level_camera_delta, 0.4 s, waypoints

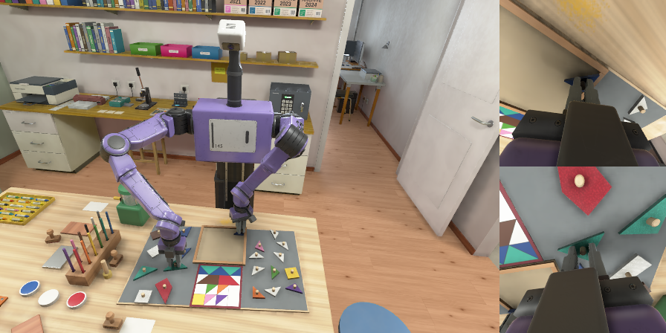R -261 871 710, 0 100 0, -100 0 1, 23. L -6 861 893, 0 100 1, 93 0 38, 10. Base. Camera 907, 2 51 86, 100 -4 0

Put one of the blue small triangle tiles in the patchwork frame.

R500504500500500500500 L501509501500500500498 B500500500
